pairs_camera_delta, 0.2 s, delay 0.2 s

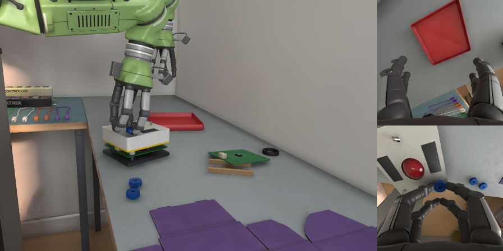R -142 2 654, -22 97 14, 54 24 -81, 19, tips 19 -17 146, 18 18 146, -18 5 146, -18 -6 146. L -90 -176 1031, -5 96 26, -24 24 -94, 126, tips 18 74 147, 18 -74 147, -18 -74 147, -18 74 147. Base. Camera 270, 4 -96 -26

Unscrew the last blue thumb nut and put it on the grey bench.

R: position x=+3 y=-4 z=-6 rotation rx=+0.9 ry=-18.8 rz=-5.0 grip=-15 thumb thumb_x=+0 thumb_y=+10 thumb_z=-4 index index_x=+0 index_y=-15 index_z=-5 middle middle_x=+0 middle_y=-14 middle_z=-7 ring ring_x=+0 ring_y=+14 ring_z=-7 | L: position x=+0 y=+0 z=+0 rotation rx=+0.0 ry=+0.0 rz=-0.1 | base forward=+0 left=+0 turn_left=+0.0
